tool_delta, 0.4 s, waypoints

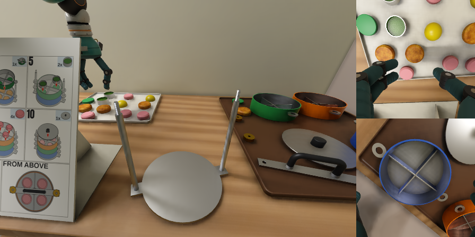R 526 155 258, 7 100 5, -74 1 67, 126, tips 0 -93 134, 12 91 135, -12 91 135. L -286 150 495, 1 100 0, 99 -1 -16, 55, tips 0 37 145, 12 -36 147, -12 -36 147. Base. Head 24 30. Camera 260, 0 50 87, 100 0 0

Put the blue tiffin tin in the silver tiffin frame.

R500500500t500500500i500500500m500500500 L507493516500501499501t500500500i500500500m500500500 B500500500 E499500
